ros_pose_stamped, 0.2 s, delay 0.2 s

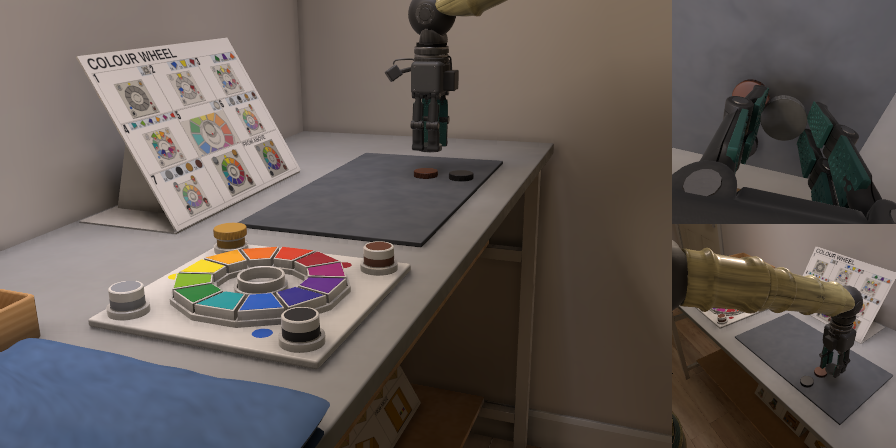R 740 -630 71, 1 1 -100, 14 -99 -1, 42. Camera 143 639 343, 52 -80 -30, -85 -53 -3
pose: {position: {x: 0.7400, y: -0.6301, z: 0.0712}, orientation: {x: -0.997, y: -0.071, z: -0.004, w: 0.003}}
gripper: {position: 0.0420}

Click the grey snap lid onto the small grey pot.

pose: {position: {x: 0.7414, y: -0.5164, z: 0.0870}, orientation: {x: -0.997, y: -0.071, z: -0.002, w: 0.003}}
gripper: {position: 0.0332}
